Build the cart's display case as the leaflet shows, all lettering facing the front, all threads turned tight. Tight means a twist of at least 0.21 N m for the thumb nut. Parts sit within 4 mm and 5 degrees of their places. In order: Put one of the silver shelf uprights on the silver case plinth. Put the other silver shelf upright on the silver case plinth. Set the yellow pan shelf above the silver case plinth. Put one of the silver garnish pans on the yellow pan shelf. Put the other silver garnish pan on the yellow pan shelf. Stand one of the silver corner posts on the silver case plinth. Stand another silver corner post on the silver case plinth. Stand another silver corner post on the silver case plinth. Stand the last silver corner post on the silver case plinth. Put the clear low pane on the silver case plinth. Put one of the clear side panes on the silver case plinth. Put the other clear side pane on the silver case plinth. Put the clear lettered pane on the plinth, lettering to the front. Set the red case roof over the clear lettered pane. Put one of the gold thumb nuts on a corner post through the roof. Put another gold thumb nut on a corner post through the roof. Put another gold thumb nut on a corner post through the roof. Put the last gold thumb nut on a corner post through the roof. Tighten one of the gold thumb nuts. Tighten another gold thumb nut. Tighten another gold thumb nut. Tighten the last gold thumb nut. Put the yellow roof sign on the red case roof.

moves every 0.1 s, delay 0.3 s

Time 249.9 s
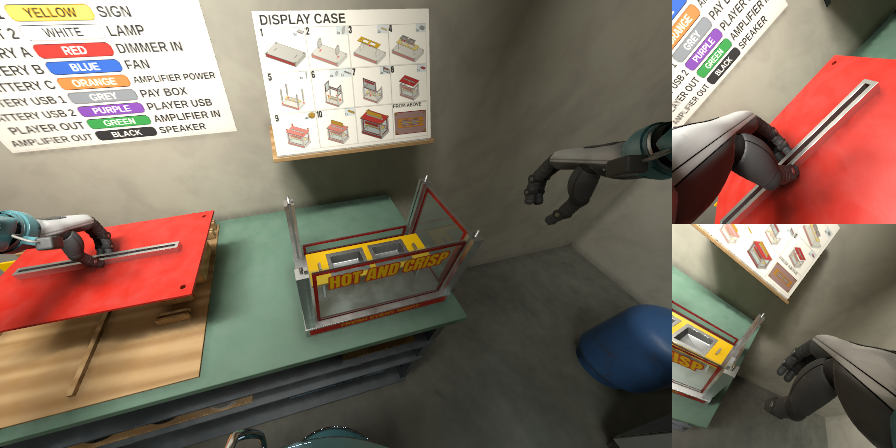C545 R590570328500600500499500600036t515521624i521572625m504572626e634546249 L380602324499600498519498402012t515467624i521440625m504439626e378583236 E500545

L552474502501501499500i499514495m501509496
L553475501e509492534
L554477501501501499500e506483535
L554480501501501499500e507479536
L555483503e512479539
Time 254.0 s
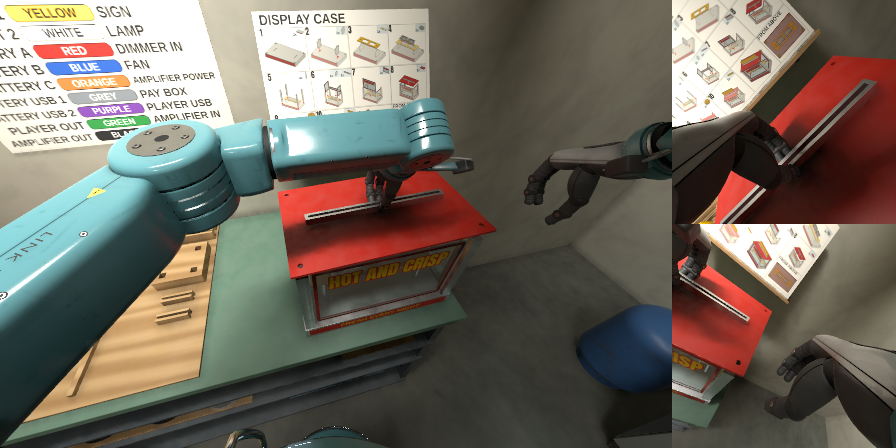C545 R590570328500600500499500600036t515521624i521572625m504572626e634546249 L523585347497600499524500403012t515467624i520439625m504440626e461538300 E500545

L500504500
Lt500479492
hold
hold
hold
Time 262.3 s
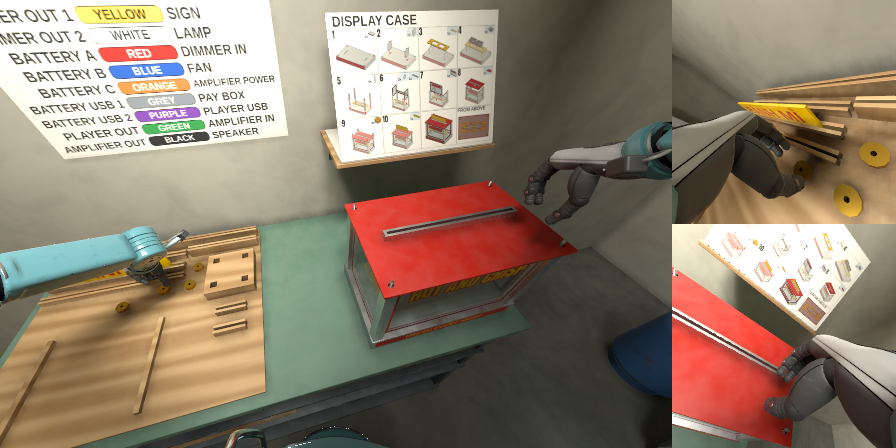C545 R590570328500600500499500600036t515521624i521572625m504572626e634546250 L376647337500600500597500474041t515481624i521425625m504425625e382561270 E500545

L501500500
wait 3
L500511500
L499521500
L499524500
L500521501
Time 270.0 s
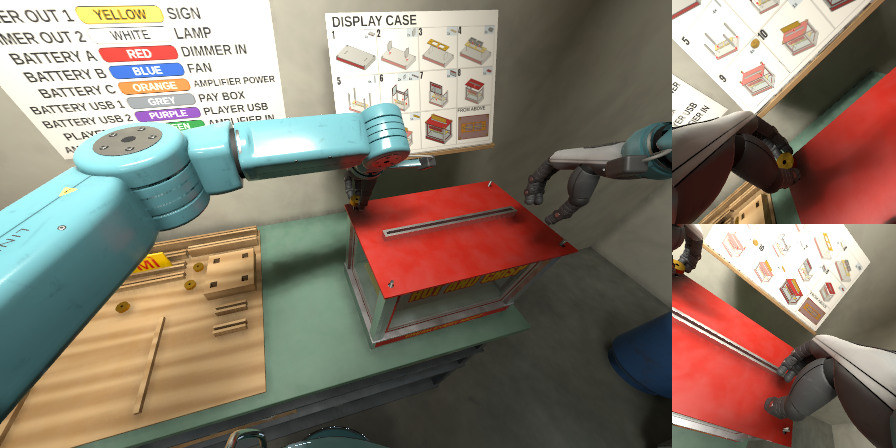C545 R590570328500600500499500600036t515521624i521572625m504572626e634546250 L513588354500600501527501404021t515471624i521437625m504434624e450539302 E500545

hold
L499502501
L498502501
L498502500
L498502499t500486496
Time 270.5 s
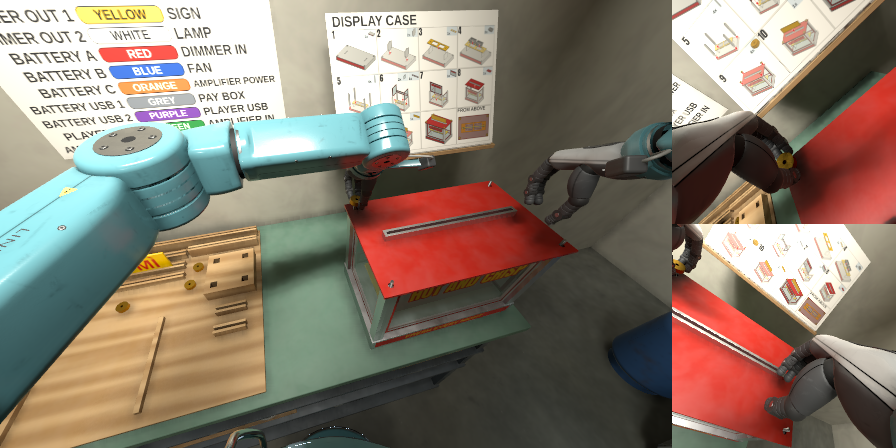C545 R590570328500600500499500600036t515521624i521572625m504572626e634546250 L513588354500600501527501404021t515471624i521437625m504434624e450539302 E500545

L500500498
L501499498
L502499499
L502500500
L502500502
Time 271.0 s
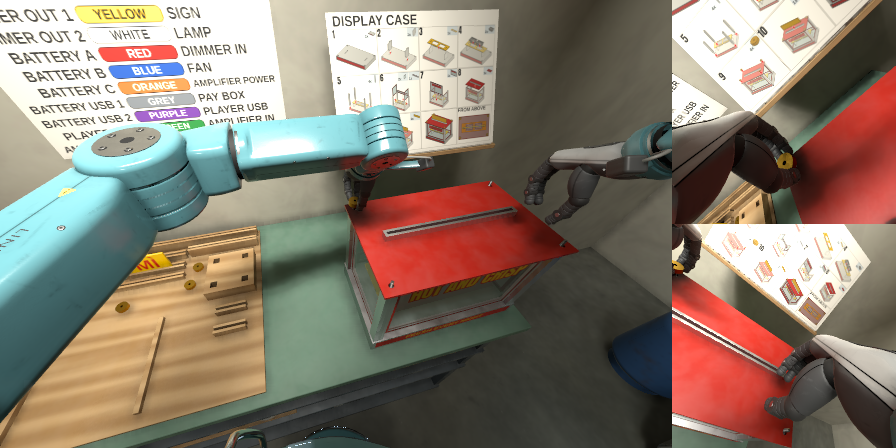C545 R590570328500600500499500600036t515521624i521572625m504572626e634546249 L512588354500600500527500404021t514471624i521437625m504433625e450539302 E500545

L501500502
L499500501
L498500501
L498500500
L500501499
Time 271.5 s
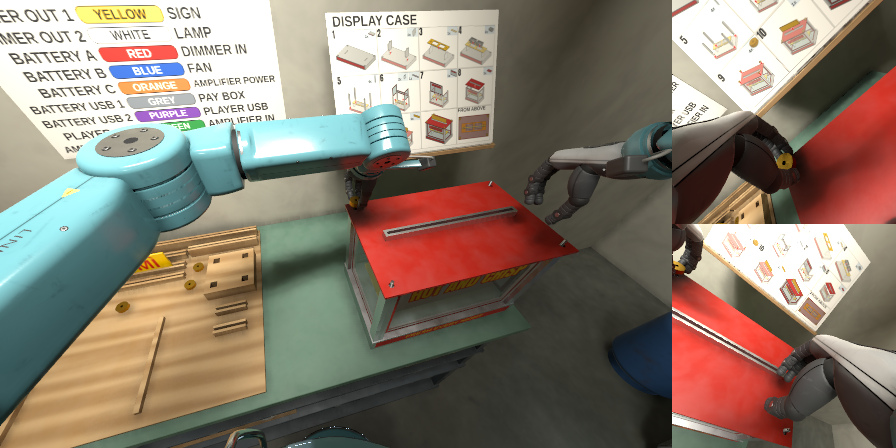C545 R590570328500600500499500600036t515521624i521572625m504572626e634546250 L513588354500600500527500404021t513471624i521437625m503433625e451539302 E500545

hold
hold
hold
L500502500t503486496e501497500
L500504499t502490498i500507498m501504499
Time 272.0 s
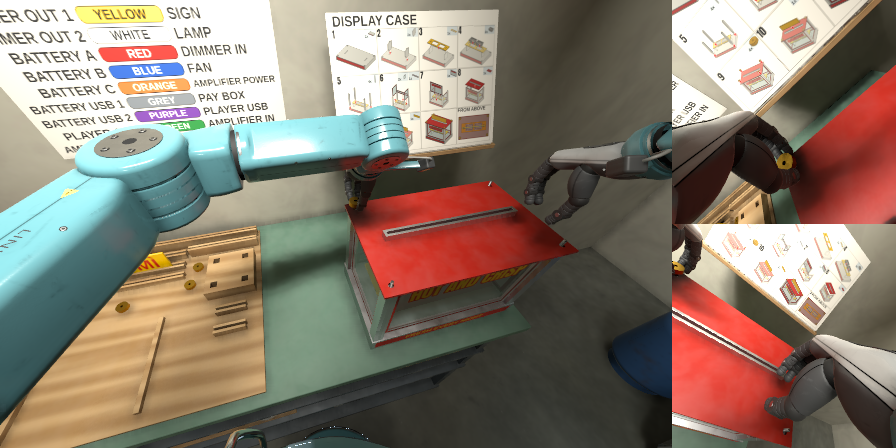C545 R590570328500600500499500600036t515521624i521572625m504572626e634546250 L512589354500600500527500404021t513471624i521437625m503433625e450539302 E500545

Lt501497499i500502499m500501499
L500501500t499500500i500499500m500499500
Lt499501500m500499500
Lt500502500i500498500m500498500
Lt500502500i500498500m500497500
Lt500505500i500493500m500495500
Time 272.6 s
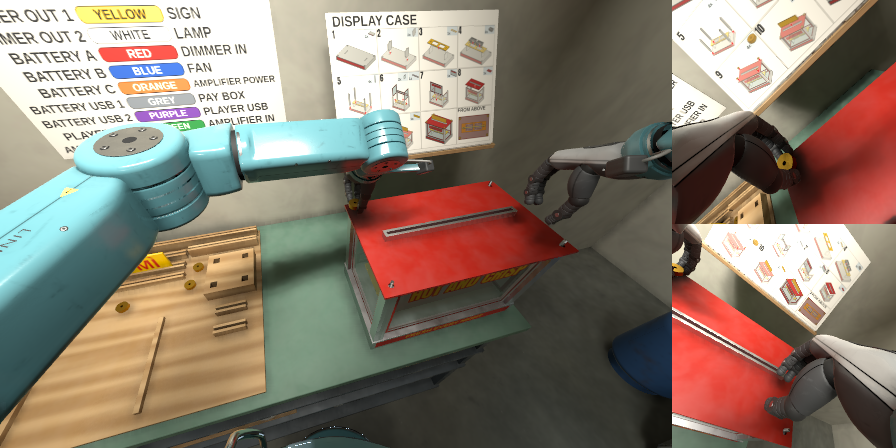C545 R590570328500600500499500600036t515521624i521572625m504572626e634546250 L512590354500600500527500404023t514472624i521436625m504432625e450539302 E500545

Lt501505500
Lm500499500
hold
L500498500
L500484500t501500500
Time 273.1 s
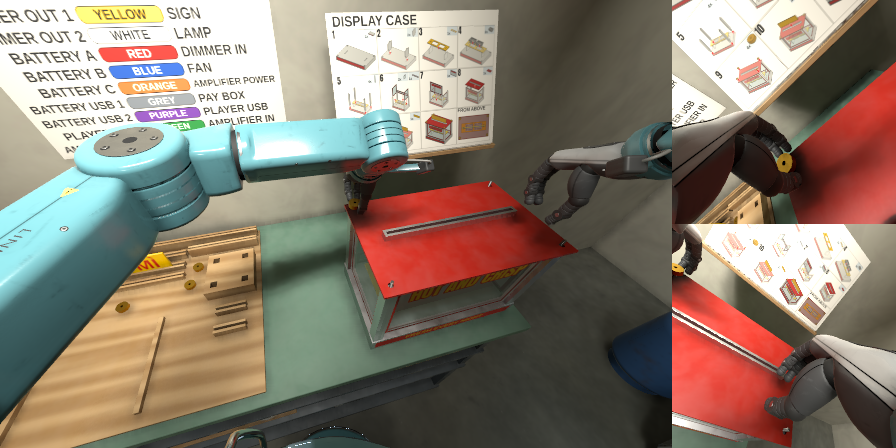C545 R590570328500600500499500600036t515521624i521572625m504572626e634546250 L512590354500600500527500404035t514478624i521429625m504427625e450539302 E500545

L498471500t501503500i500497500m501497500
L487471500500501500500
L475480500
L462498500499501499500
L455515501e454507500
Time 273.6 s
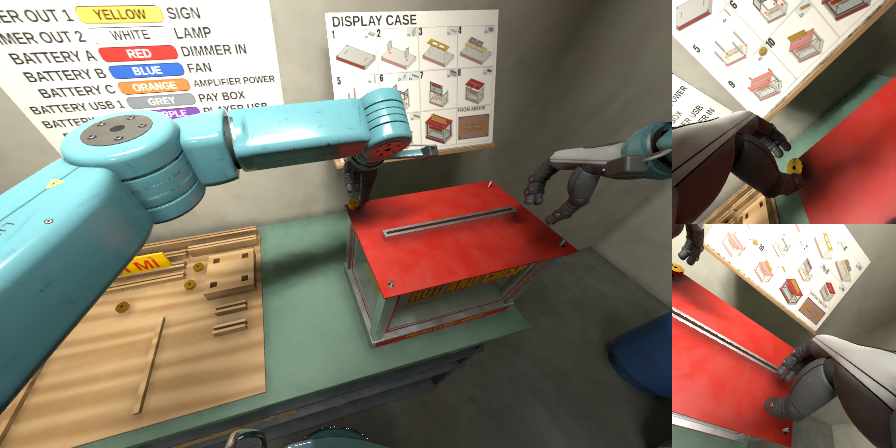C545 R590570328500600500499500600036t515521624i521572625m504572626e634546250 L512582354500600500526500404038t515480624i521427625m504427625e450536302 E500545

L453525501499501500500e453511497
L454526500e455513494
L454528499499500500500e458513492
L455528499499500500500
L455530498
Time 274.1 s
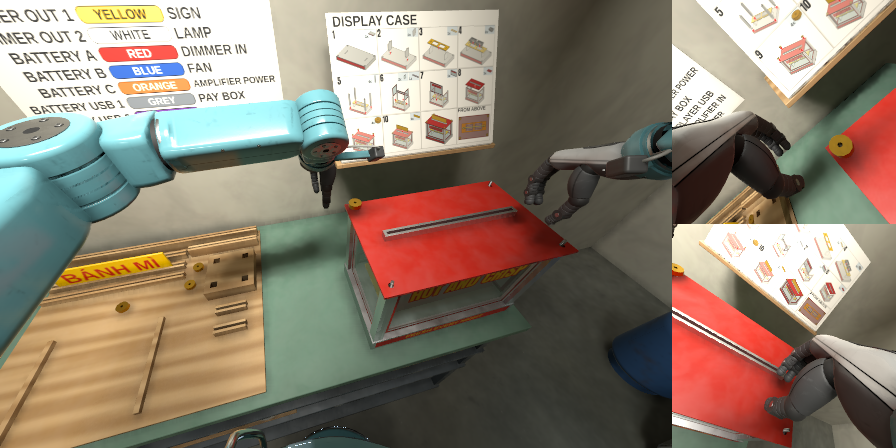C545 R590570328500600500499500600036t515521624i521572625m504572626e634546249 L490586354501600500525499403041t515481624i521425625m505425625e430537302 E500545

L455529498499500500500
L455529497
L456529497499500500500e467510481
L456529496e469509480
L455529496e471510479
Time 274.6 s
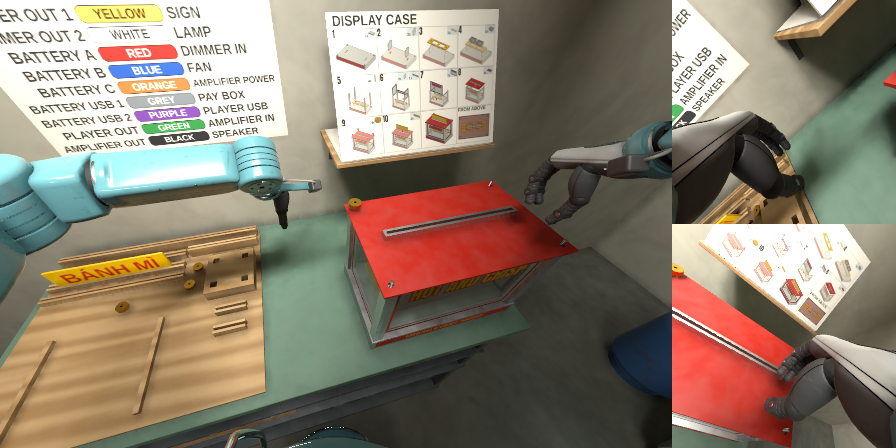C545 R590570328500600500499500600036t515521624i521572625m504572626e634546250 L466601352501600498525498403041t515481624i521425625m505425625e408544295 E500545

L455530495e473511478
L456529495e475509477
L456529494e477509477
L455529494e479508477
L455528493501499500500e481508477
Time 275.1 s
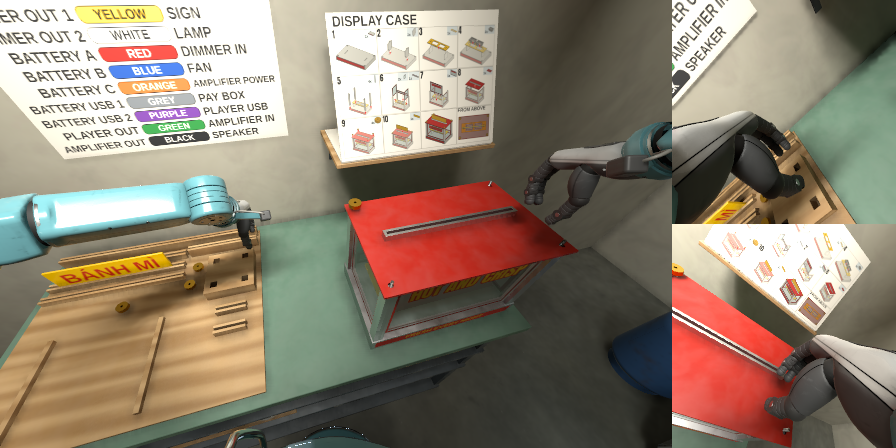C545 R590570328500600500499500600036t515521624i521572625m504572626e634546249 L442617350501600498524497403041t515481624i521425625m505425625e392550284 E500545

L455528493e484506479
L455528492
L456528492501500501500
L456528491
L457526491
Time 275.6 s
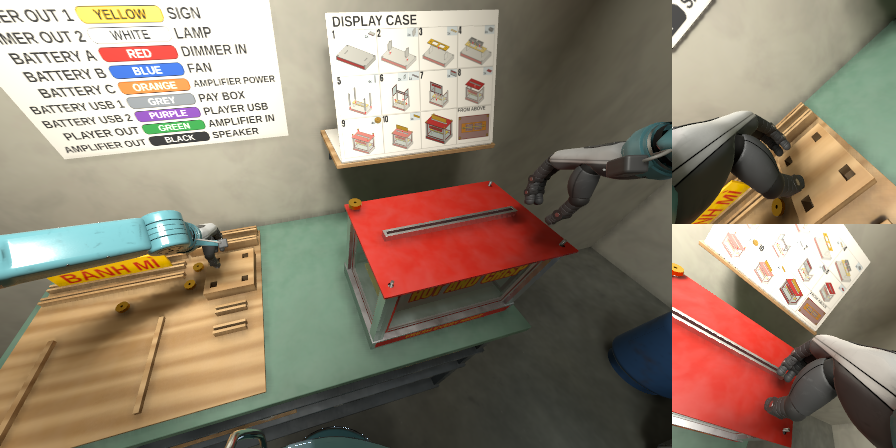C545 R590570328500600500499500600036t515521624i521572625m504572626e634546250 L418632346501600498525498403041t515481624i521425625m505425625e381554272 E500545

L462522491
L470517493501499501500
L484510496
L495503499
hold
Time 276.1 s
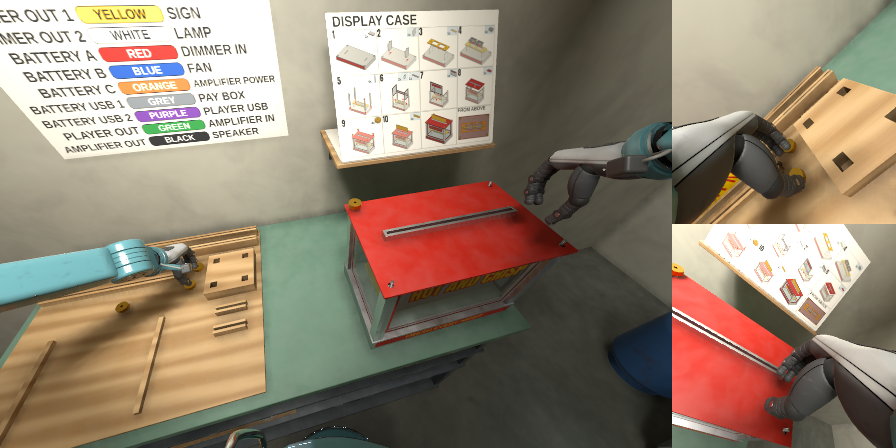C545 R590570328500600500499500600036t515521624i521572625m504572626e634546250 L396646341500600499525499403041t515481624i521425625m505425625e376558263 E500545

hold
hold
L500510501
L500520501
L500523500e507510508
L500520500
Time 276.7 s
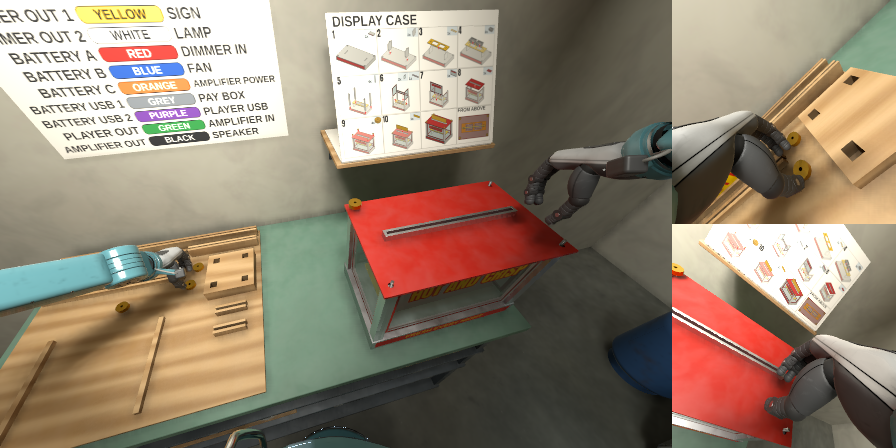C545 R590570328500600500499500600036t515521624i521572625m504572626e634546250 L393648341500600500526500403041t515481624i521425625m505425625e375558261 E500545

L500512500
L500504500
hold
Lt500497500i500502500m500502500
Lt500495500i500505500m500504500
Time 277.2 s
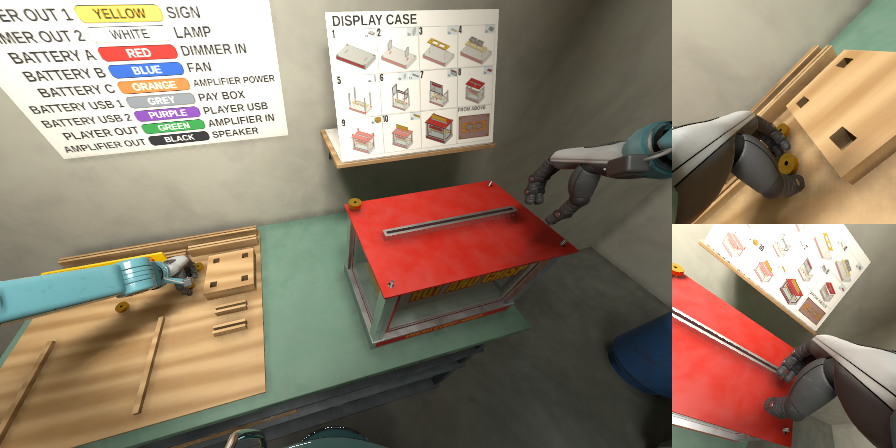C545 R590570328500600500499500600036t515521624i521572625m504572626e634546250 L393657341500600500526500403041t515481624i521425625m505425625e378563264 E500545

Lt500495500
Lt500496500i500505500m500504500
Lt500496500i500505500m500504500
Li500505500m500504500
Lt500497500i500505500m500504500
Lt500496500i500505500m499504500
